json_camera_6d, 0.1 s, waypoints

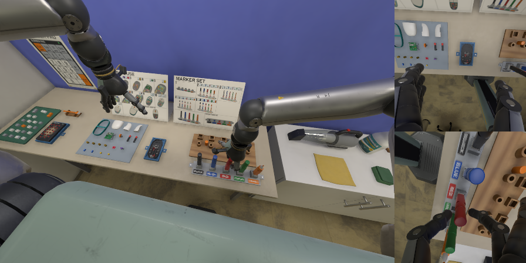R 153 135 605, 1 58 81, -19 -80 57, 29, tips 0 -24 145, 23 102 129, 0 23 146, -23 102 129. L -287 -94 535, 0 58 81, 98 17 -12, 126, tips 0 76 145, 23 -74 147, 0 -74 147, -23 -74 147. Base. Camera 708, 0 -58 -81
{"right": {"position": [0.153, 0.135, 0.605], "rotation": [-0.982, 0.157, -0.106, -0.190, -0.798, 0.573], "gripper": 0.029, "thumb": [0.000, -0.024, 0.145], "index": [0.023, 0.102, 0.129], "middle": [0.000, 0.023, 0.146], "ring": [-0.023, 0.102, 0.129]}, "left": {"position": [-0.287, -0.094, 0.535], "rotation": [0.208, -0.795, 0.569, 0.978, 0.171, -0.118], "gripper": 0.126, "thumb": [0.000, 0.076, 0.145], "index": [0.023, -0.074, 0.147], "middle": [0.000, -0.074, 0.147], "ring": [-0.023, -0.074, 0.147]}, "base": [0.000, 0.000, 0.000]}

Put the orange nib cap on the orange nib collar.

{"right": {"position": [0.153, 0.099, 0.572], "rotation": [-0.947, 0.265, -0.183, -0.322, -0.768, 0.553], "gripper": 0.030, "thumb": [0.000, -0.025, 0.145], "index": [0.023, 0.102, 0.130], "middle": [0.000, 0.023, 0.146], "ring": [-0.023, 0.102, 0.130]}, "left": {"position": [-0.287, -0.094, 0.535], "rotation": [0.208, -0.793, 0.573, 0.978, 0.169, -0.121], "gripper": 0.126, "thumb": [0.000, 0.076, 0.145], "index": [0.023, -0.074, 0.147], "middle": [0.000, -0.074, 0.147], "ring": [-0.023, -0.074, 0.147]}, "base": [0.000, 0.000, 0.000]}
